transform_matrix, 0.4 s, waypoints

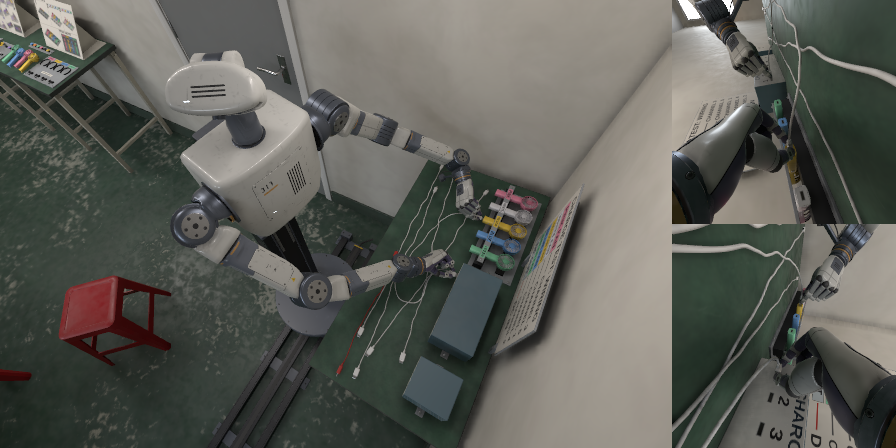R 523 275 53, 79 24 -57, -26 96 4, 2, tips 15 34 124, 16 59 125, 7 45 63, -10 43 56, -22 42 51. L 472 528 52, 85 8 -53, -15 99 -9, 1, tips 16 -36 124, 16 -58 125, 7 -45 63, -10 -43 56, -22 -42 51. Base. Camera 638 -241 1214, -41 30 -86, 73 68 -11
right matrix: -0.559 -0.260 0.788 0.523 -0.116 0.965 0.236 0.275 -0.821 0.041 -0.569 0.053; gripper: 0.002; thumb: 0.015 0.034 0.124; index: 0.016 0.059 0.125; middle: 0.007 0.045 0.063; ring: -0.010 0.043 0.056; little: -0.022 0.042 0.051
left matrix: -0.513 -0.145 0.846 0.472 -0.151 0.986 0.078 0.528 -0.845 -0.087 -0.528 0.052; gripper: 0.001; thumb: 0.016 -0.036 0.124; index: 0.016 -0.058 0.125; middle: 0.007 -0.045 0.063; ring: -0.010 -0.043 0.056; little: -0.022 -0.042 0.051
base: 0.000 0.000 0.000

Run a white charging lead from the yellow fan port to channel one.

right matrix: -0.564 -0.250 0.787 0.531 -0.099 0.967 0.237 0.276 -0.820 0.056 -0.570 0.052; gripper: 0.000; thumb: 0.018 0.063 0.111; index: 0.022 0.030 0.111; middle: 0.006 0.045 0.063
left matrix: -0.513 -0.154 0.844 0.478 -0.171 0.982 0.076 0.530 -0.841 -0.106 -0.530 0.050; gripper: 0.000; thumb: 0.020 -0.059 0.114; index: 0.021 -0.035 0.114; ring: -0.010 -0.044 0.055; little: -0.021 -0.041 0.051
